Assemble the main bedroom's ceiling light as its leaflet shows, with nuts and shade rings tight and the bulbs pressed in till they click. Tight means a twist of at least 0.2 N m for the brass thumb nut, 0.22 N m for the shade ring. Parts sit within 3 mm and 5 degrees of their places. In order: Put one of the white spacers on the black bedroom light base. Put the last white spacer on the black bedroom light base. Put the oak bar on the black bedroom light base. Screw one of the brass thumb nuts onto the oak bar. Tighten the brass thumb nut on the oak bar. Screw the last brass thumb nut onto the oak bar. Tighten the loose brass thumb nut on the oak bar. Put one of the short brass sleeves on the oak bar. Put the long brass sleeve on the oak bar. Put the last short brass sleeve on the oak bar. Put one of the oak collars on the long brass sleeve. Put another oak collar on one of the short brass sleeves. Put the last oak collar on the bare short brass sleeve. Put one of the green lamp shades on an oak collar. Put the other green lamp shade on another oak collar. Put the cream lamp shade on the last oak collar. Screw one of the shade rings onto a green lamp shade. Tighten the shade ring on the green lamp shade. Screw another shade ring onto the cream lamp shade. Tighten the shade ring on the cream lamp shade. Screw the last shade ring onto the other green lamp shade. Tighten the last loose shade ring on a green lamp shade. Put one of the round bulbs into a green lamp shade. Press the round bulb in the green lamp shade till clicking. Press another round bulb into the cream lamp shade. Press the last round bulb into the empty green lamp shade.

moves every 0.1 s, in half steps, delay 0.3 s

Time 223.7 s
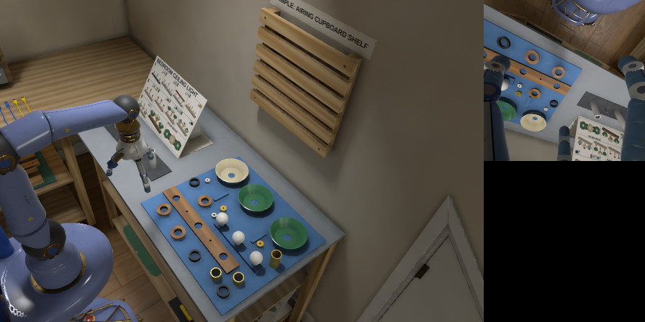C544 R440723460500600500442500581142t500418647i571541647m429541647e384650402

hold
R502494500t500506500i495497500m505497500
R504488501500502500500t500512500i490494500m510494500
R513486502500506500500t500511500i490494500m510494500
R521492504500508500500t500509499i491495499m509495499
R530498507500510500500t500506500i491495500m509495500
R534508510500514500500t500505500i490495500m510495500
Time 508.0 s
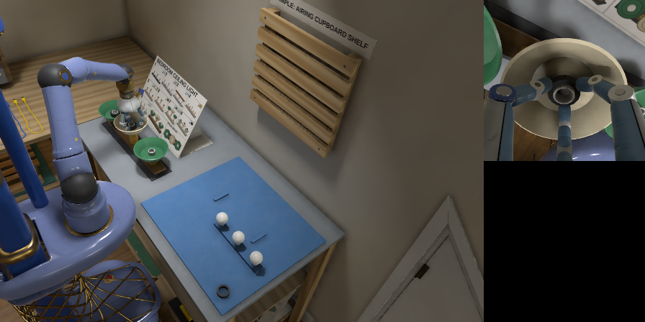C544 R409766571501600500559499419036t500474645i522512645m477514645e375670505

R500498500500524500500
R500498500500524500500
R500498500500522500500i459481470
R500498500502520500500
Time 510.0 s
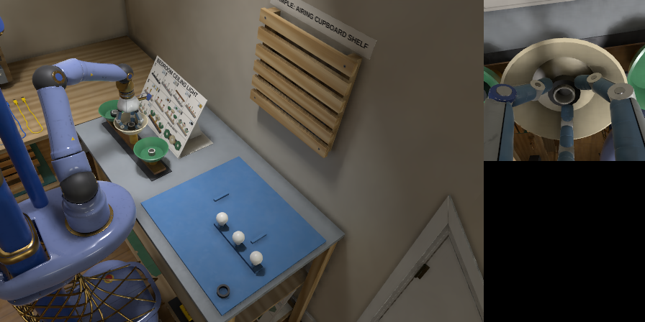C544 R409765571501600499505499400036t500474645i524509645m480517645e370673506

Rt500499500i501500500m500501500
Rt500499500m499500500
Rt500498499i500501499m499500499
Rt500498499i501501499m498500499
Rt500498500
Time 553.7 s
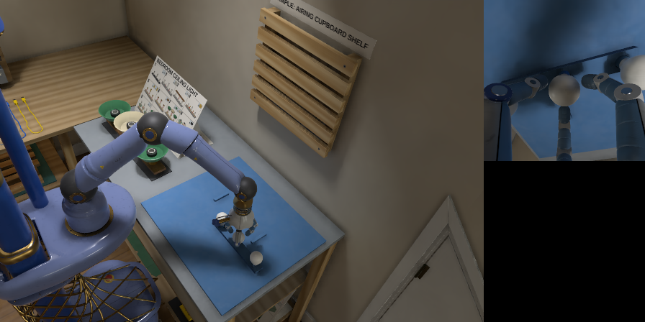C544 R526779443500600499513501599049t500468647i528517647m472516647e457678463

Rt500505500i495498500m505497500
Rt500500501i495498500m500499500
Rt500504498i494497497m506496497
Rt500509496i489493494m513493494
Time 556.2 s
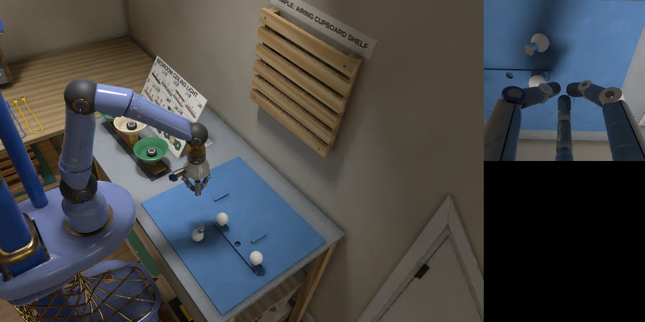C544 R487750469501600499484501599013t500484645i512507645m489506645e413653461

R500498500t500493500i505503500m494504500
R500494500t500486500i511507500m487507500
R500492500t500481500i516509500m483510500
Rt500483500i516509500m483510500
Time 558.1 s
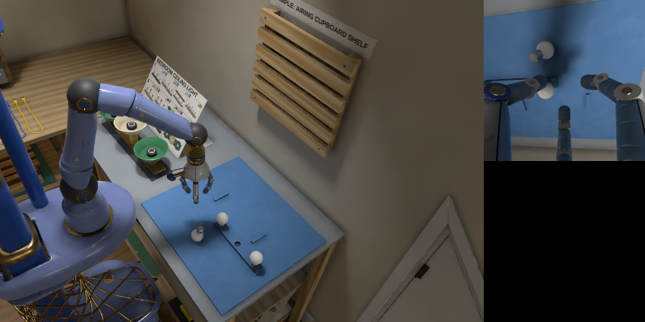C544 R487753467502599490496510599050t500467646i528516646m472516646e414653463

R499572476470542473500
R501554484483522483500
R500530490
hold
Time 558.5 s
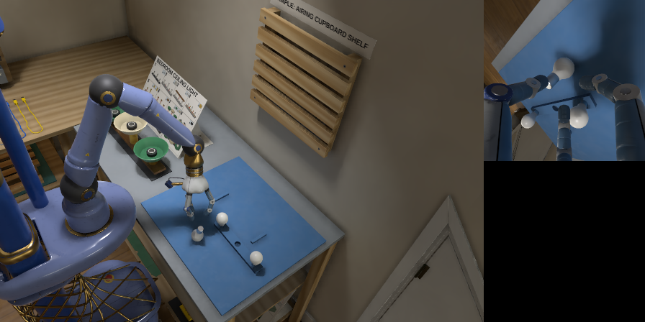C544 R488770459508590457544535582047t500468646i527516646m473515646e423659478

hold
hold
R500516492
R503534481
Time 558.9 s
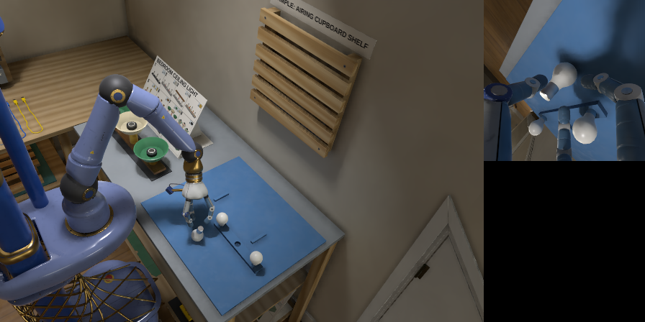C544 R488777457510586449554538575051t500467647i529517646m470517646e427663485

R504540477
R504538479
R503532481
R503526485
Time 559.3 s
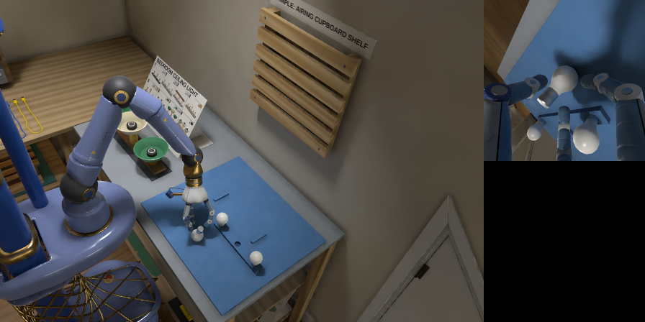C544 R488781455510586449554538575051t500467647i529517646m470517646e429665486

hold
R500504498
hold
Rt500505500i496498500m504498500
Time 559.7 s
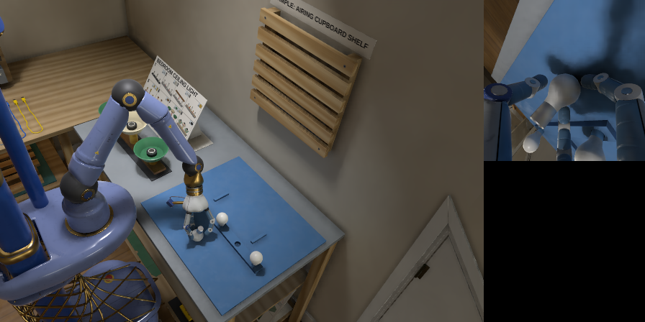C544 R489788451510586449554538575051t500467647i529517646m470517646e434669489

hold
R500498500500502500500t500505500m504498500
Rt500505500i496498500m504498500
Rt500505500i496498500m504498500
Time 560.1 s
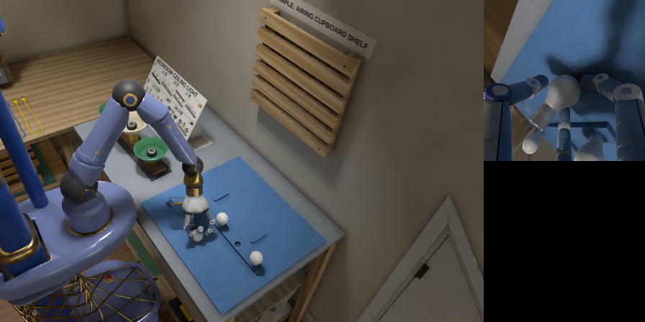C544 R489788451510586449554538575047t500469647i527516646m472516646e435669489

Rt500505500m504498500
Rt500502499i498498499m503498499
Rt500507497i491494496m509495496
Rt500512495i485491493m515491493
Rt500513495i484491493m516490493
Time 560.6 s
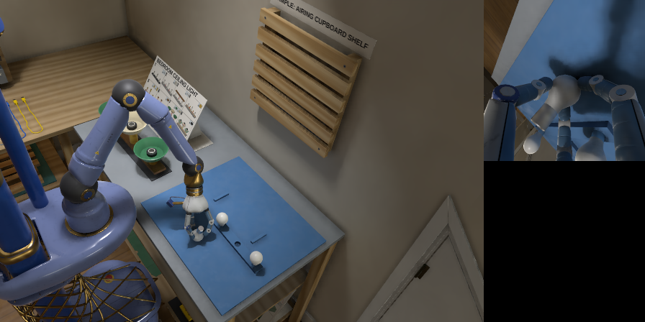C544 R489788451510586449555538574038t500474647i524514647m476514647e435669489

Rt500513495m515491493
hold
hold
R501496496515502501500
R501492494531504500500
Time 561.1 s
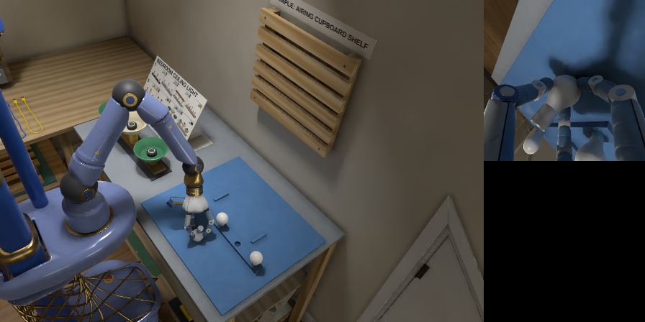C544 R489788451510586449555538574036t500475646i523513646m477513646e435669489

R500490492539506501500
R501490494539506503500
R501492494537508503500
R500494492537508503500
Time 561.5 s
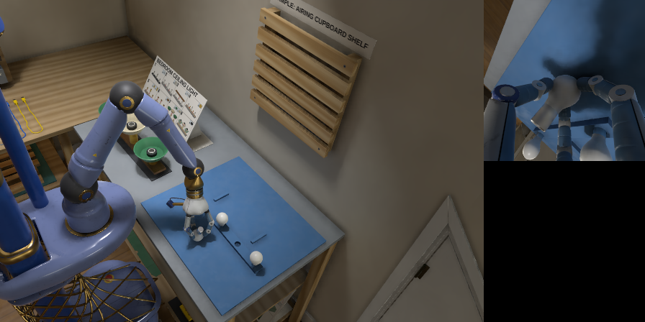C544 R489788450508592461556528578036t500475646i523513646m477513646e435666482

R500494492537506503500
R502496491540506505500
R502496491540508505500
R500498492538508505500
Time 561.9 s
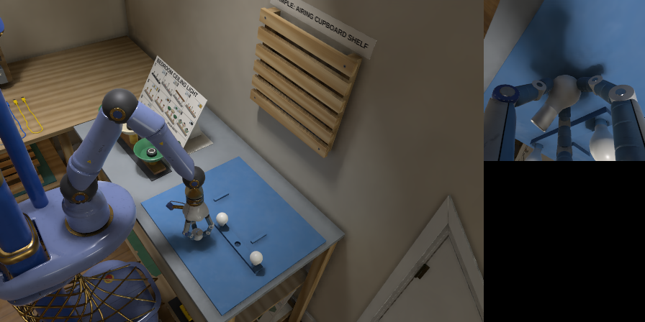C544 R489787450505599486560508579035t500475646i523513646m477513646e435661465

R501500494538506505500
R501500494540506507500
R500500492540508507500
R500502492538508507500
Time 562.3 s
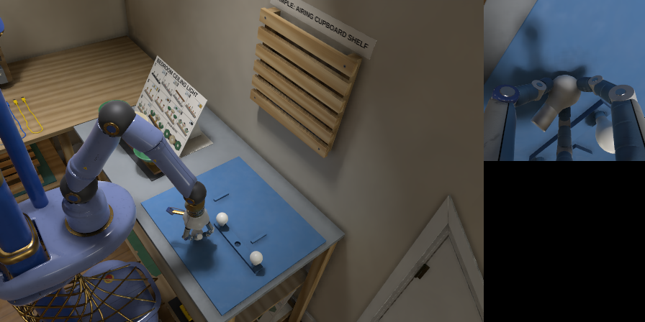C544 R489786449502599513564489576036t500475646i523513646m477513646e436661451

R501504494538506507500e527528448
R503504493538506507500
R501504494538506509500
R499506494538506509500
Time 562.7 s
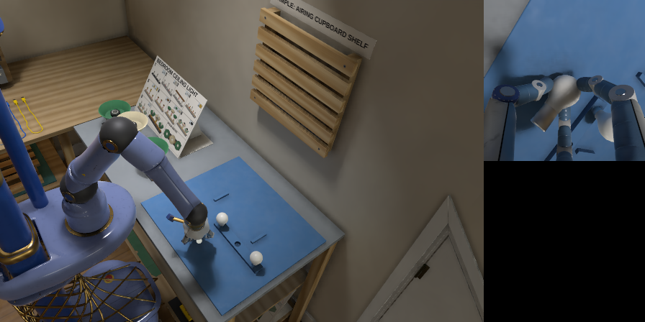C544 R489787448498592539569473567036t500475646i523513646m477513646e439665439

R501506494538506509500
R501506494536506509500m514490493
R501508496536506509500
R499510496536504509500
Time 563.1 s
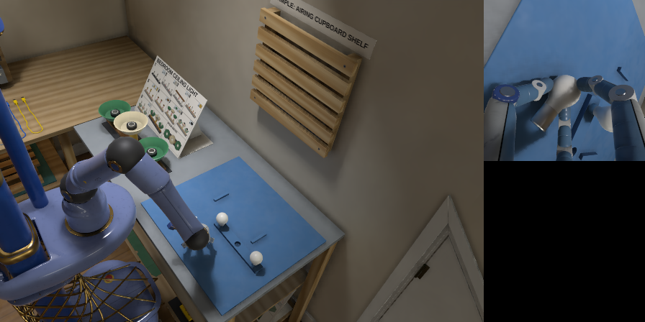C544 R489787448496580559573462557036t500475646i523513646m477513646e445672428

R499512494537504511500
R499512496534504510500t500510496i489493495m511493495
R500510498522502506500t500503499i496498499m504498499
R500504500509502502500t500499500i501500500m499500500
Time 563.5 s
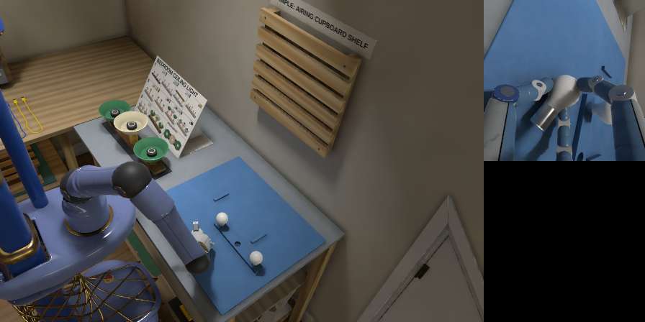C544 R489788447493562578578454543035t500475646i522513646m477513646e450683417

Rt500499500i501501500m499501500
Rt500498500i502501500m499501500
Rt500498500i502501500m499501500
Rm499501500
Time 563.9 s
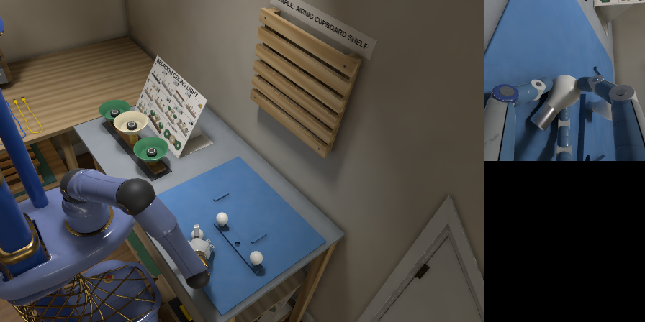C544 R489790447492548587581452534038t500474647i523514646m476514646e453691410

Ri500500499
R500498498t500498500i501500500
R500494490
R502488479t500497500i503501501m498501500
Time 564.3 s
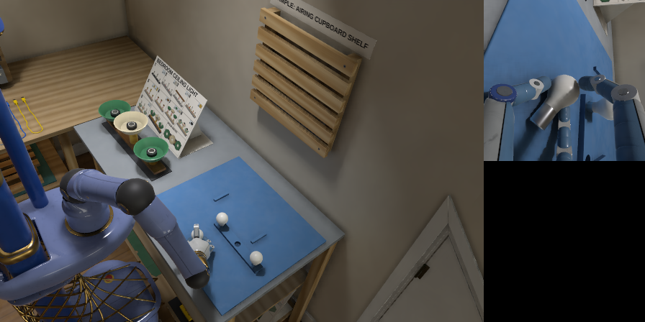C544 R489790447492548588581452533042t500471647i525515646m474515646e453691410

R503482471t500495500i505502500m496502500
R504474467i504502500
R503466463
R503460463498498500500
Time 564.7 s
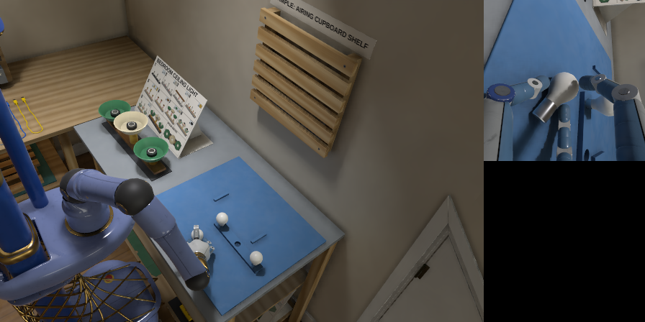C544 R489788444492548587581452533046t500469647i527515646m473516646e452691410

R502466477491496496500
R501472494480494490500
R500470508459488479500
R499464516440480473500
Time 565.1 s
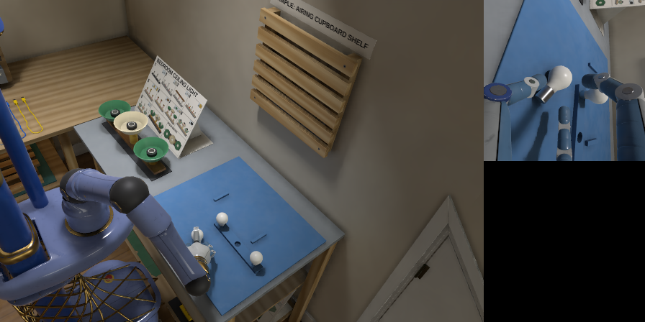C544 R489781436492549587581452535053t500465647i530517646m470517646e449689409

R497462527427472471500
R497464537421468472500
R496468545418464475500
R496476554415462482500
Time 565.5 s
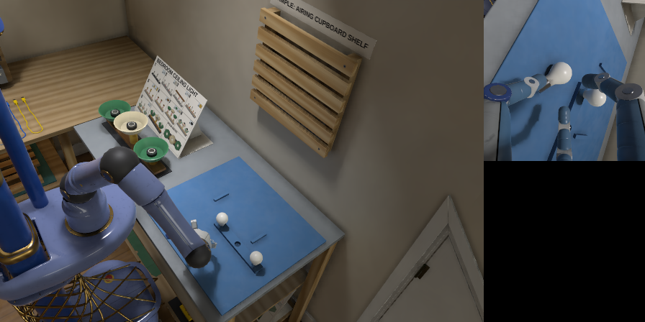C544 R489775438494576565568456558053t500465647i530517646m470517646e443674421

R495486562414460488500
R496496566415458492500
R496508564416460498500
R497518560413462504500
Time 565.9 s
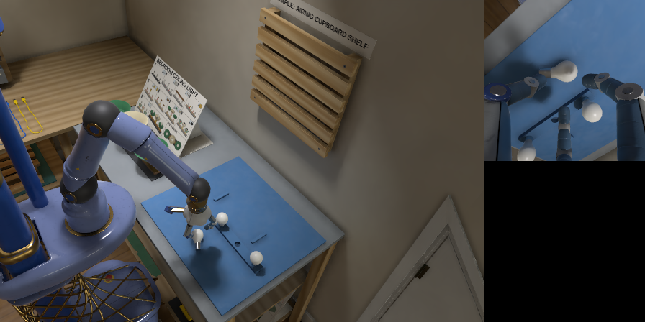C544 R489770446497599510544492590053t500465647i530517646m470517646e428658446

R500528553410464509500
R500534543413466513500
R500540533425474512500
R498542521439482512500
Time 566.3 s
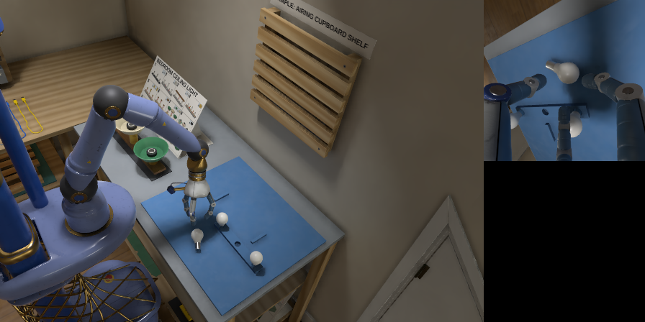C544 R488772457502588452517547587053t500465647i530517646m470517646e430659465

R498542511461490509500
R499536504481494506500
R498522498492498501500
R500508498
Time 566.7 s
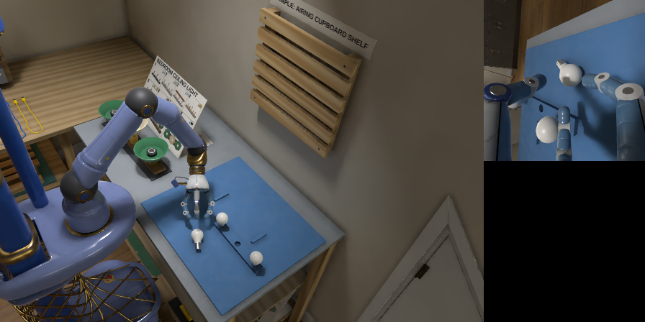C544 R489778462507556417498583556053t500465647i530517646m470517646e443674488

hold
R500500500
R500502498
R497508486500496500500
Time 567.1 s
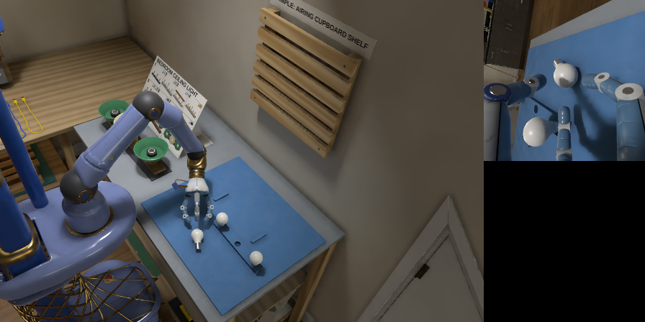C544 R489782462508551414496586551053t500465647i530517646m470517646e447681493

R497516472500492500500
R499520464500492500500
R503522465
R504520469
R503514475
